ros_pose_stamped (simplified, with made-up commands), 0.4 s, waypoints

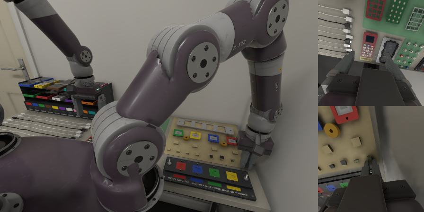R 328 -508 18, 0 0 -100, -7 -100 0, 10. L 332 92 144, 0 0 -100, 0 -100 0, 94. Base. Camera -128 -286 438, 88 19 -44, 22 -98 1
right_pose: {position: {x: 0.3275, y: -0.5076, z: 0.0180}, orientation: {x: -0.999, y: 0.037, z: 0.001, w: 0.000}}
right_gripper: {position: 0.0105}
left_pose: {position: {x: 0.3318, y: 0.0919, z: 0.1435}, orientation: {x: -1.000, y: 0.000, z: 0.001, w: 0.001}}
left_gripper: {position: 0.0940}
base: {forward: 0.0000, left: 0.0000, turn_left: 0.000}

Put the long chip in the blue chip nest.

right_pose: {position: {x: 0.3265, y: -0.5008, z: 0.0378}, orientation: {x: -0.998, y: 0.068, z: 0.002, w: 0.001}}
right_gripper: {position: 0.0095}
base: {forward: -0.0002, left: -0.0001, turn_left: 0.000}
